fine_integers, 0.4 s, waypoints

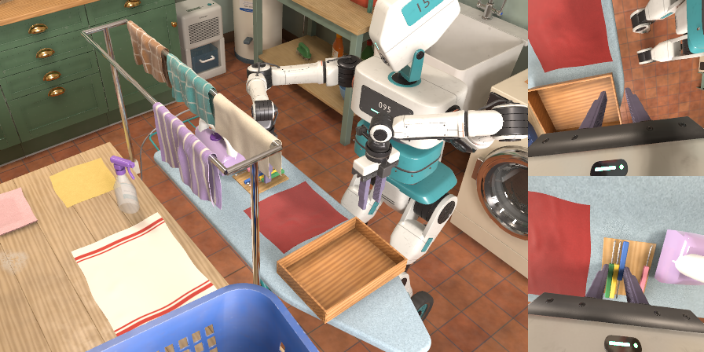R 470 -207 913, 0 0 -100, -11 -99 0, 35. L 390 170 1018, 0 0 -100, -99 12 0, 44. Base. Camera 1356 843 2102, -49 -58 -66, -76 65 -1
46953,-20736,91328,31356,-1747,14,3501,38957,16970,101776,20834,-23501,2,4401,0,0,0

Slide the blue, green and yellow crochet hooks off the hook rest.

47166,-18946,93328,31058,-4686,30,3160,38932,16905,101808,20751,-23568,-3,4401,-10,0,0
